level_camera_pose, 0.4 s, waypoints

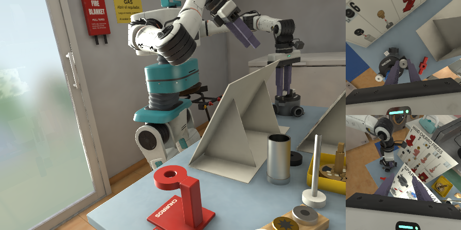R 272 53 882, 63 78 6, 9 0 -100, 64. L 440 275 996, 0 100 0, -93 1 -37, 27. Base. Camera 386, -4 31 95, 99 12 0
R568513471563578506509500400064 L610569499500600500407501463027 B500500500

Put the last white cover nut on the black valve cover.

L610570499500600500407501463022
